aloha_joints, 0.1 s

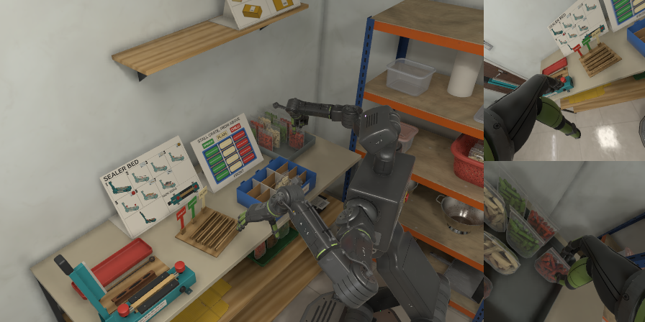R joints 85 51 -91 52 54 -86 94, 564 -572 118, 1 1 -100, 0 -100 -1, 33, tips 15 23 124, 24 71 126, 6 71 125, -10 40 66, -21 39 59. L joints 50 113 -16 131 106 -74 33, 309 359 344, 0 0 -100, -100 0 0, 96, tips 15 12 123, 21 -106 124, 4 -106 125, -13 -107 122, -28 -104 102. Torso joints 400. Base. Camera -142 1234 1361, 40 -69 -60, -88 -48 -4
[0.878, 1.971, -0.277, 2.290, 1.856, -1.300, 0.579, 1.00, 0.015, 0.012, 0.123, 0.021, -0.106, 0.124, 0.004, -0.106, 0.125, -0.013, -0.107, 0.122, -0.028, -0.104, 0.102, 1.492, 0.892, -1.584, 0.906, 0.941, -1.498, 1.639, 0.35, 0.015, 0.023, 0.124, 0.024, 0.071, 0.126, 0.006, 0.071, 0.125, -0.010, 0.040, 0.066, -0.021, 0.039, 0.059, 0.400, 0.000, 0.000, 0.000]

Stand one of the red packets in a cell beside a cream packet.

[0.872, 1.970, -0.263, 2.285, 1.861, -1.307, 0.578, 1.00, 0.015, 0.012, 0.123, 0.021, -0.106, 0.124, 0.004, -0.106, 0.125, -0.013, -0.107, 0.122, -0.028, -0.104, 0.102, 1.501, 0.891, -1.638, 0.906, 0.972, -1.472, 1.659, 0.35, 0.015, 0.023, 0.124, 0.024, 0.071, 0.126, 0.006, 0.071, 0.125, -0.010, 0.040, 0.066, -0.021, 0.040, 0.059, 0.398, 0.000, 0.000, 0.000]
